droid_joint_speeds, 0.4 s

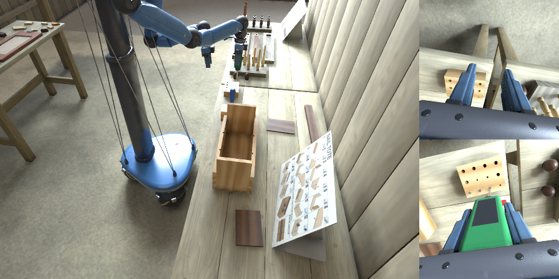R joints -44 45 52 1 -98 45, 507 207 210, -2 0 -100, 0 100 0, 46. L joints 6 -20 131 0 -103 -6, 325 241 160, 12 1 -99, -1 100 1, 40. Torso joints 756. Base. Camera 593 -1278 993, -12 71 -69, 99 17 -1

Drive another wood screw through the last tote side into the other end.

[0.00, 0.03, -0.21, 0.00, 0.17, 0.00, 0.61, 0.01, 0.01, -0.01, 0.00, 0.00, -0.01, 0.58, 0.000, 0.000, 0.000, 0.000]
